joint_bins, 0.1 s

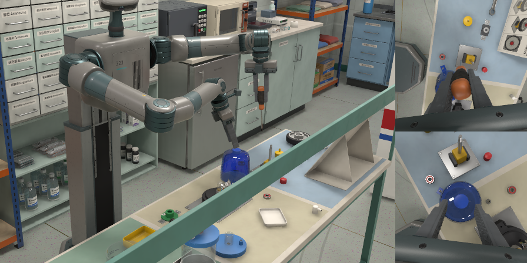R joints 79 1 -87 100 -115 80 47, 532 197 169, 21 28 -94, 79 -61 -1, 56. L joints 91 62 -74 114 -88 103 163, 548 367 318, 10 2 -100, 93 35 10, 29. Torso joints 735. Base. Camera 1623 -1442 1020, -57 73 -38, 78 63 3

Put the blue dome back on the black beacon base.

126 127 126 125 126 126 127 112 128 128 128 128 128 128 128 38 128 128 128 128
